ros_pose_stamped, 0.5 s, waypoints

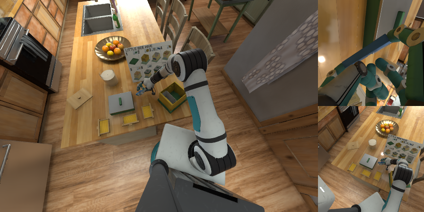R 432 503 97, -39 67 -63, 39 74 54, 24, tips 0 28 100, 51 -17 146, 9 13 147, -9 13 146, -51 -17 146. Base. Camera 1 207 858, 40 12 -91, 29 -96 0
pose: {position: {x: 0.4324, y: 0.5025, z: 0.0966}, orientation: {x: -0.119, y: -0.896, z: -0.339, w: 0.261}}
gripper: {position: 0.0241}
thumb: {thumb_x: 0.0000, thumb_y: 0.0278, thumb_z: 0.0996}
index: {index_x: 0.0509, index_y: -0.0169, index_z: 0.1459}
middle: {middle_x: 0.0091, middle_y: 0.0132, middle_z: 0.1465}
ring: {ring_x: -0.0095, ring_y: 0.0133, ring_z: 0.1464}
little: {little_x: -0.0505, little_y: -0.0170, little_z: 0.1462}
base: {forward: 0.0000, left: 0.0000, turn_left: 0.000}

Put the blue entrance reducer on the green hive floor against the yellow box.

pose: {position: {x: 0.4363, y: 0.4919, z: 0.1245}, orientation: {x: -0.381, y: -0.837, z: -0.235, w: 0.315}}
gripper: {position: 0.0244}
thumb: {thumb_x: 0.0000, thumb_y: 0.0278, thumb_z: 0.0995}
index: {index_x: 0.0400, index_y: -0.0154, index_z: 0.1446}
middle: {middle_x: 0.0095, middle_y: 0.0130, middle_z: 0.1466}
ring: {ring_x: -0.0092, ring_y: 0.0132, ring_z: 0.1464}
little: {little_x: -0.0397, little_y: -0.0160, little_z: 0.1449}
base: {forward: -0.0001, left: 0.0002, turn_left: 0.000}
